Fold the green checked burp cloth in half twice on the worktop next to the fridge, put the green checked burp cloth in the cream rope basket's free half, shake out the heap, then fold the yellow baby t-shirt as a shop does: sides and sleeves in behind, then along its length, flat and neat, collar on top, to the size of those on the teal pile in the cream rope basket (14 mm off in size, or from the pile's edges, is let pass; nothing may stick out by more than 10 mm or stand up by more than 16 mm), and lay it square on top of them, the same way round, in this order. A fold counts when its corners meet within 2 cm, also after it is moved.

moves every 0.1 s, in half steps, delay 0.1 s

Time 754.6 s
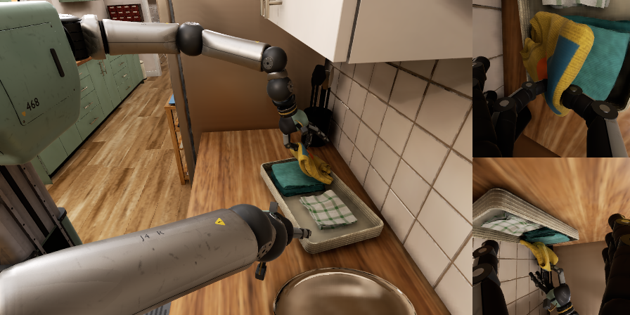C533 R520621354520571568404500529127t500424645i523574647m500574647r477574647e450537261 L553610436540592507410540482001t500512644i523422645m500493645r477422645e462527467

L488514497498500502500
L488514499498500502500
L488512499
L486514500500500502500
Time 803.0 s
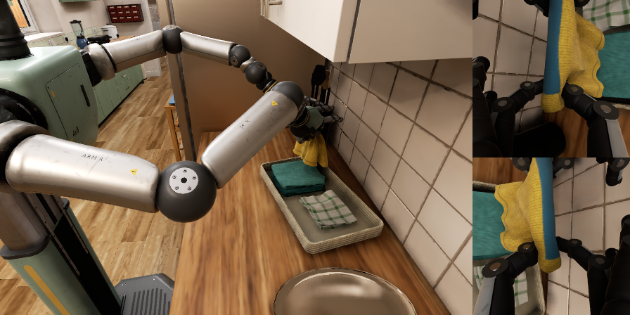C533 R559595425551564557571431514005t500485644i523586642m500508644r477578645e476564326 L555592450569563465430570486005t500513644i523422645m500491645r477422645e437532507

R512498503 L514496500e514500482
R514498502 L514498502502498500500
R514496502 L514496502
R516496500502500498500 L516496502
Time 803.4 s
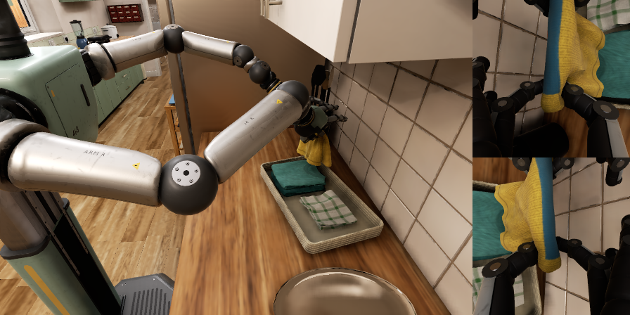C533 R563595425551564557571431514005t500485644i523586642m500508645r477578645e477562328 L559592451569563466430570486005t500513644i523422645m500491645r477422645e439531505

R516496500 L516498500
R514498502 L514498500
R514496502 L514498502
R514498500 L514496502
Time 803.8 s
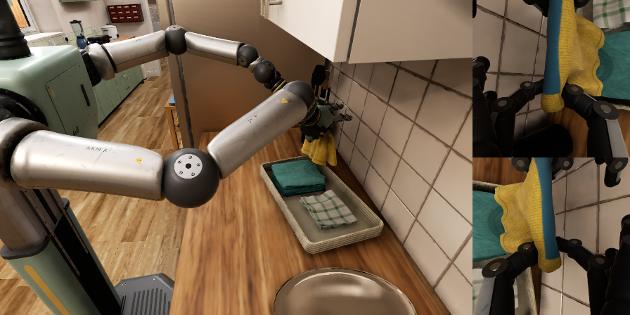C533 R567595426551563558570430514005t500485644i523586642m500508645r477578645e477561331 L563592452569563466429569486005t500513644i523422645m500491645r477422645e441532502

R514498500 L514496502
R512496503 L514498502
R514496502 L514498502
R514498502 L514498502
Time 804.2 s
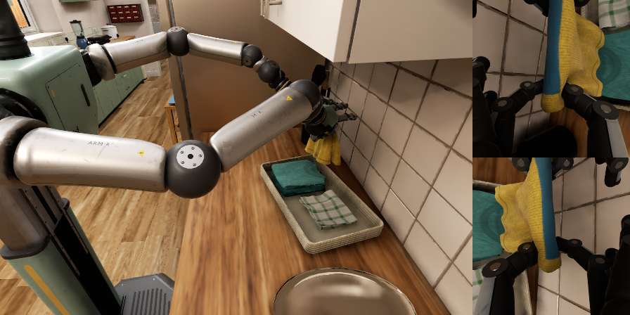C533 R571595427551563558570430514005t500485644i523586642m500508645r477578645e478559334 L567592452569563466429569486005t500513644i523422645m500491645r477422645e444533499

R514500502 L514500502
R516502502 L514502502
R516504502 L516504502
R512506503 L514506500
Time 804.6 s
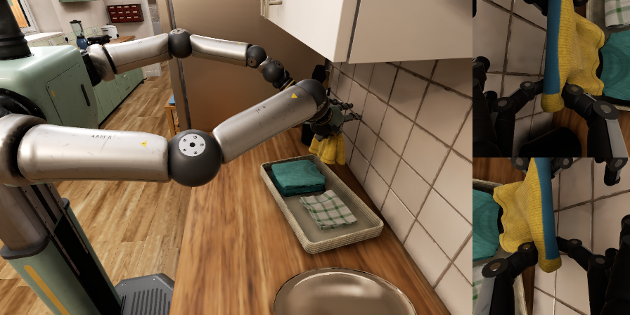C533 R575595428551563558571430514005t500485644i523586642m500508645r477578645e478557339 L571593453569563466429569486005t500513644i523422645m500491645r477422645e446534495

R510508499 L510508503
R504508500 L506508501
R500508498 L500510498
R496510498 L496512498
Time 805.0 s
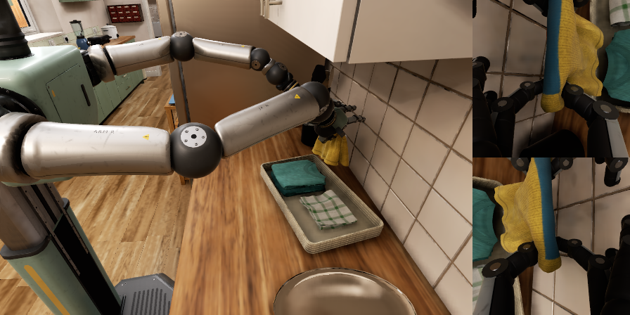C533 R577598428551563558570430514005t500485644i523586642m500508645r477578645e478555343 L574595454569563466429569486005t500513644i523422645m500491645r477422645e448536492

R494514499500500502500 L494512499500500502500
R492516497 L494512499
R492514497 L494514499
R492512497 L492514497
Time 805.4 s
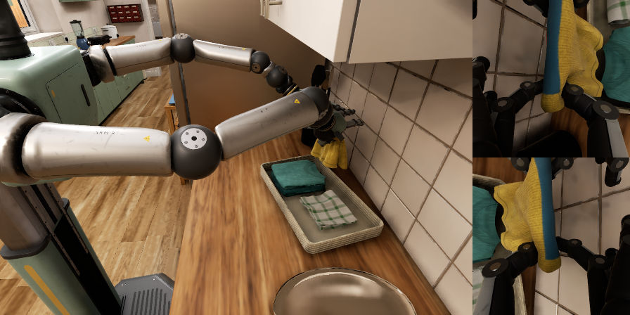C533 R577601428551564558571431514005t500485644i523586642m500508645r477578645e478557344 L573598454569564466429569486005t500513644i523422645m500491645r477422645e448538492

R490508497500500502500 L490510497
R490506497 L492506499
R492502497 L494502499
L496500498500500502500
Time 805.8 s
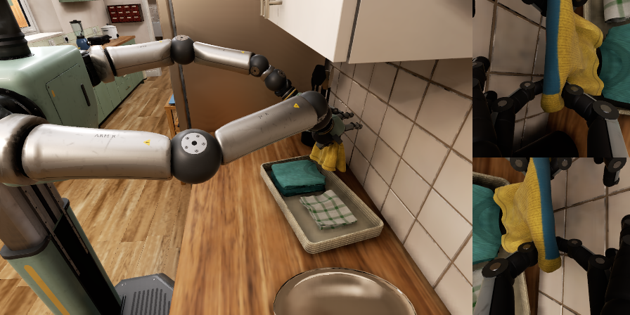C533 R576603428550564558572432514005t500485644i523586642m500508645r477578645e478558343 L572601454569564466429569486005t500513644i523422645m500491645r477422645e448539493

hold
hold
L496496498
hold
